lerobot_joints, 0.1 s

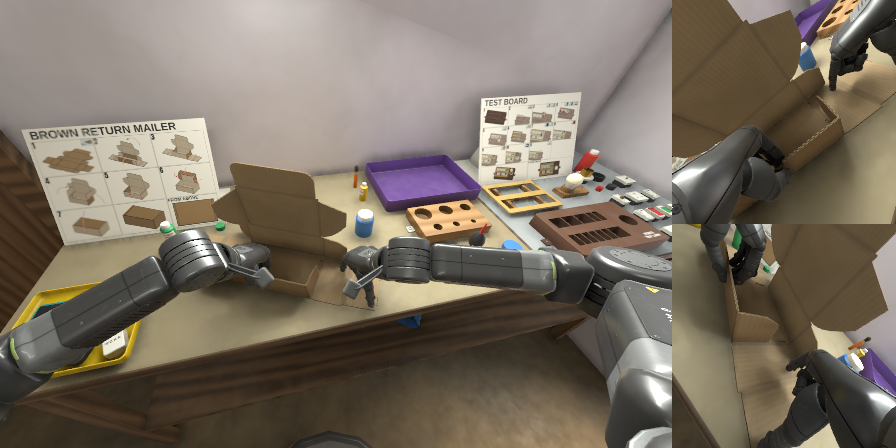R joints 66 55 -81 124 38 -64 57, 439 -156 13, 1 0 -100, 94 34 1, 70, tips 15 -12 123, 15 102 125, 6 43 75, -10 40 66, -21 39 60. L joints 62 35 -67 114 44 -74 41, 470 60 45, -1 0 -100, -87 50 1, 0, tips 14 -45 121, 16 -58 124, 4 -58 124, -13 -57 122, -28 -58 109. Torso joints 249. Base. Camera 113 -20 540, 70 -18 -69, -23 -97 2
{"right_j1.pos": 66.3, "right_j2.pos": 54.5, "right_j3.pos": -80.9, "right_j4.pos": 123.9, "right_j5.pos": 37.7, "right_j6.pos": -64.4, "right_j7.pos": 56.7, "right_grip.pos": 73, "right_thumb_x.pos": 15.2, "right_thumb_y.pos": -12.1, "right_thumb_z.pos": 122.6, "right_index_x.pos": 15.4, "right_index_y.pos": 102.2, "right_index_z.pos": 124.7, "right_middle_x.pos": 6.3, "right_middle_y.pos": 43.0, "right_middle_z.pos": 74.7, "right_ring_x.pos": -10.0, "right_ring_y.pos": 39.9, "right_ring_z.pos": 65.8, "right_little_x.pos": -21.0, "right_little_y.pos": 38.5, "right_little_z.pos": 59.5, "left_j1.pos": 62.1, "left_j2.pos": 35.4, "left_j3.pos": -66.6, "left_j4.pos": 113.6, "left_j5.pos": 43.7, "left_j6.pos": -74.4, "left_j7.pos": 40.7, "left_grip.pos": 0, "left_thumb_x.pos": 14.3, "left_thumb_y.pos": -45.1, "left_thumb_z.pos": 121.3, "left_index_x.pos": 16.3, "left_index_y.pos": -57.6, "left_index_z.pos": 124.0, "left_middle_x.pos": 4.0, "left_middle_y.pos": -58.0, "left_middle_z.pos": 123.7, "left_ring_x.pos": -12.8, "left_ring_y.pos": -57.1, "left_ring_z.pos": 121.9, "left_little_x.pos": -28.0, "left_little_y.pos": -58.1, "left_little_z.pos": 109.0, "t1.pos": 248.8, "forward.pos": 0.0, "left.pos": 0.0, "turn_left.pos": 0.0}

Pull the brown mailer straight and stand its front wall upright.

{"right_j1.pos": 67.1, "right_j2.pos": 54.7, "right_j3.pos": -80.8, "right_j4.pos": 124.2, "right_j5.pos": 39.4, "right_j6.pos": -65.0, "right_j7.pos": 55.8, "right_grip.pos": 62, "right_thumb_x.pos": 12.6, "right_thumb_y.pos": -7.1, "right_thumb_z.pos": 123.2, "right_index_x.pos": 16.9, "right_index_y.pos": 91.0, "right_index_z.pos": 127.3, "right_middle_x.pos": 6.2, "right_middle_y.pos": 43.1, "right_middle_z.pos": 74.7, "right_ring_x.pos": -10.2, "right_ring_y.pos": 40.0, "right_ring_z.pos": 65.8, "right_little_x.pos": -20.6, "right_little_y.pos": 38.5, "right_little_z.pos": 59.4, "left_j1.pos": 62.2, "left_j2.pos": 35.4, "left_j3.pos": -66.6, "left_j4.pos": 113.4, "left_j5.pos": 43.7, "left_j6.pos": -74.6, "left_j7.pos": 40.7, "left_grip.pos": 0, "left_thumb_x.pos": 17.6, "left_thumb_y.pos": -70.1, "left_thumb_z.pos": 107.3, "left_index_x.pos": 20.1, "left_index_y.pos": -37.7, "left_index_z.pos": 115.1, "left_middle_x.pos": 4.0, "left_middle_y.pos": -52.8, "left_middle_z.pos": 121.7, "left_ring_x.pos": -12.5, "left_ring_y.pos": -54.9, "left_ring_z.pos": 120.9, "left_little_x.pos": -27.8, "left_little_y.pos": -58.6, "left_little_z.pos": 109.0, "t1.pos": 248.4, "forward.pos": 0.0, "left.pos": 0.0, "turn_left.pos": 0.0}
